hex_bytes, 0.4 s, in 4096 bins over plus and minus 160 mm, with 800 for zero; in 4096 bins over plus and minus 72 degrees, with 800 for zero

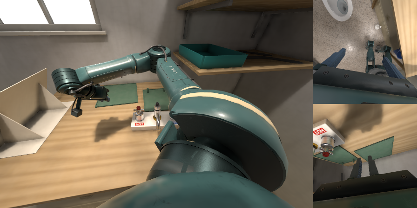R -252 293 415, 2 76 65, -100 0 4, 19. L -380 143 -194, 0 100 0, 49 0 87, 110. Base. Head -60 38. Camera 1305, 0 61 79, 100 0 0

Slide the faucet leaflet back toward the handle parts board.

800800800800800800D2F8008008008008008000008C98A284F800800
